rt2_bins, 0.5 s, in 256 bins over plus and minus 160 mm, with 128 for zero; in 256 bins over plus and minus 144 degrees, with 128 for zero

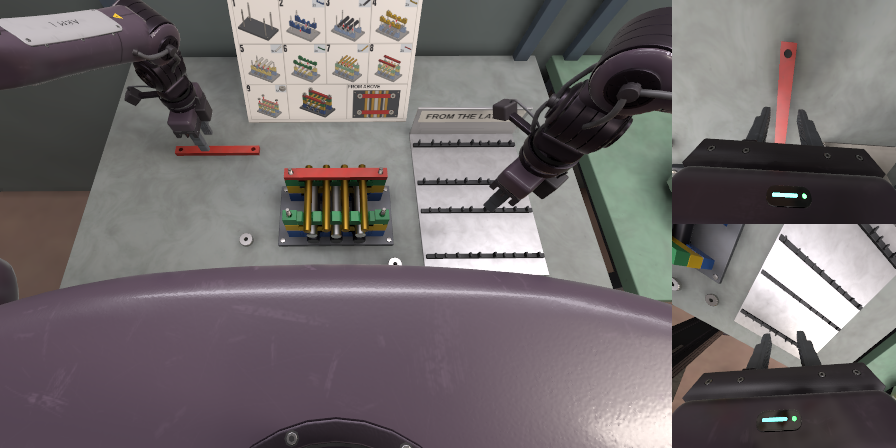R 368 -295 169, 0 0 -100, 65 -76 0, 36. L 587 315 49, 0 0 -100, 100 0 0, 38. Base. Head 0 68. Camera 115 1 672, 37 0 -93, 0 -100 0

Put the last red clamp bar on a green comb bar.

0 128 128 128 128 128 128 171 128 127 118 128 128 128 166 128 128 128 128 128
